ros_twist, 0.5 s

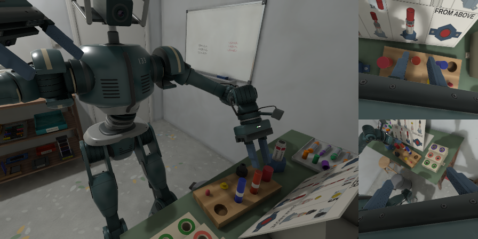R 335 -211 449, 47 57 -68, 68 -72 -13, 110. L 534 237 148, 52 -8 -85, -16 -99 0, 38. Base. Camera 738 -234 496, -72 55 -43, 60 80 2

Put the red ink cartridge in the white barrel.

right_twist: {linear: {x: 0.000, y: 0.000, z: 0.000}, angular: {x: 0.00, y: 0.00, z: 0.00}}
right_gripper: {position: 0.110}
left_twist: {linear: {x: 0.000, y: 0.001, z: -0.022}, angular: {x: -0.02, y: -0.01, z: 0.00}}
left_gripper: {position: 0.038}
cmd_vel: {linear: {x: 0.000, y: 0.000}, angular: {z: 0.000}}
